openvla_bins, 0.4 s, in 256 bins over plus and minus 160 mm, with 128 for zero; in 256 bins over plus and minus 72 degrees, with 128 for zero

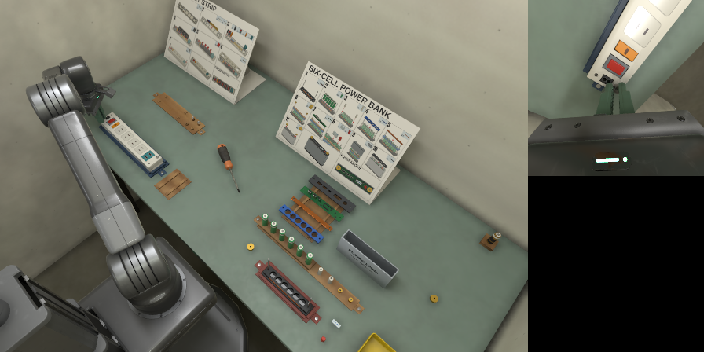R -593 -212 1407, -1 54 84, -10 84 -54, 8. Base. Camera 1944, 1 -54 -84

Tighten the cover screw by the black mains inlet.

127 114 115 130 113 105 16 128 128 128
